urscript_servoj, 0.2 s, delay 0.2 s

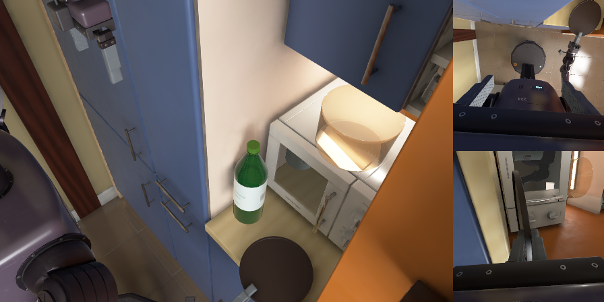R joints -39 12 -1 98 18 43 -71, 401 -315 34, 97 -6 25, -25 2 97, 9. L joints 169 16 -124 79 46 115 -82, 307 23 634, 0 0 -100, 0 -100 0, 110. Torso joints 832. Camera 117 -536 1040, 42 48 -77, 75 -66 0
servoj([-0.6778, 0.2125, -0.0091, 1.7042, 0.3225, 0.7553, -1.2417]) # right
rq_move(235) # right
servoj([2.9529, 0.2713, -2.1706, 1.3708, 0.7944, 2.0103, -1.4332]) # left
rq_move(0) # left
set_torso([0.832])

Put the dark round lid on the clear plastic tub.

servoj([-0.7808, 0.1970, 0.0169, 2.0223, 0.3369, 0.5802, -1.3026]) # right
rq_move(254) # right
servoj([2.9535, 0.2713, -2.1721, 1.3723, 0.7964, 2.0088, -1.4325]) # left
